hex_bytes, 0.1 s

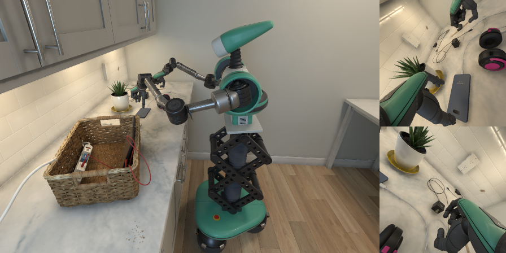R -235 486 1543, -7 99 13, -99 -9 13, 15, tips 17 26 106, 17 68 108, 6 43 74, -10 40 66, -21 39 59. L -305 494 1243, -10 99 3, 54 8 -84, 79, tips 15 -1 125, 23 -95 127, 6 -95 126, -10 -40 65, -21 -39 60. Base. Camera 1494, 0 47 88, 100 -1 0

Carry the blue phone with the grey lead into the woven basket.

7227D080F80881F801D828008008008008008008008008008008008008008008008197EE8057E68227181F8800800800800800800800800800800800800800800800800800800
